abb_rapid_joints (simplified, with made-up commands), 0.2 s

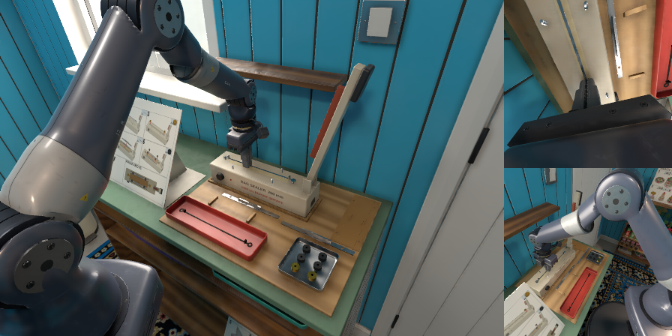R joints 28 59 66 -1 55 96, 551 -260 97, 0 -1 -100, -84 55 -1, 3. Torso joints 584. Base. Camera -168 -311 600, 81 4 -59, 1 -100 -6
MoveAbsJ [27.8,58.8,66.3,-0.5,54.5,95.8], v10, fine, tool0;
g_MoveTo 2.7;
Set_torso [584.3];
Set_base [0.0,0.0,0.0];

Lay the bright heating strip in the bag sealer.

MoveAbsJ [28.0,59.2,66.5,0.1,53.9,95.2], v30, fine, tool0;
g_MoveTo 0.0;
